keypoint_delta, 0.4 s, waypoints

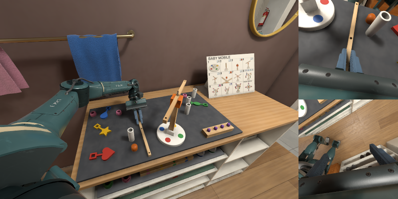R 427 127 103, -1 100 8, 100 0 3, 110. L -53 460 433, 20 72 -66, -96 0 -29, 11. Base. Head 28 36. Camera 1327, 0 58 81, 100 0 0

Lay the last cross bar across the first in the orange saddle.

R500500501 L491387392547494508524494510 B500500500 E499500
